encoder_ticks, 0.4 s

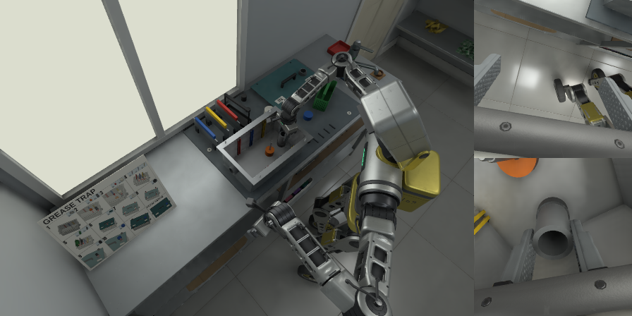R joints 91 50 -107 111 85 -75 16, 408 -207 96, 0 0 -100, 70 -71 0, 38. L joints -14 112 20 124 110 -64 14, 382 291 262, 24 -19 -95, -43 -90 7, 110. Torso joints 469. Base. Camera 372 624 1219, 16 -49 -86, -95 -33 1
3087,2622,832,3310,3013,1195,2232,38,1888,3319,2278,3457,3301,1315,2208,110,469,0,0,2048

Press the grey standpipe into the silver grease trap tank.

3088,2619,834,3304,3019,1189,2229,53,1888,3318,2277,3458,3299,1316,2209,110,470,0,0,2048
